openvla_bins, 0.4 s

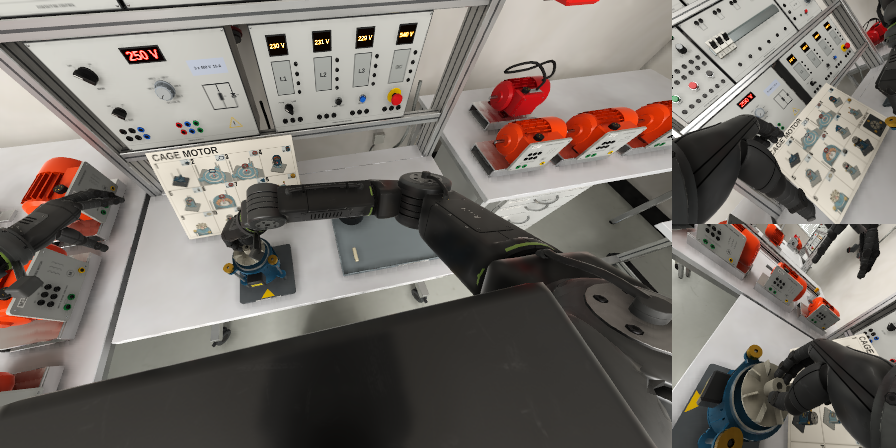R -224 56 559, 0 51 86, -99 -13 8, 16, tips 14 25 105, 20 53 105, 6 53 105, -9 36 47, -18 35 43. L -449 -2 444, 9 10 99, -20 98 -8, 81, tips 13 10 103, 18 -89 104, 3 -90 105, -11 -90 102, -24 -88 86. Base. Camera 721, 0 -50 -86

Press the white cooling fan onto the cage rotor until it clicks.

128 132 135 128 128 128 1 128 128 128 128 128 128 128 128 128 128 128 128 128 128 128 128 128 128 128 128 128 255 128 128 128 128 128 128 128 128 128 128 128 128 128 128 128 128 128 128
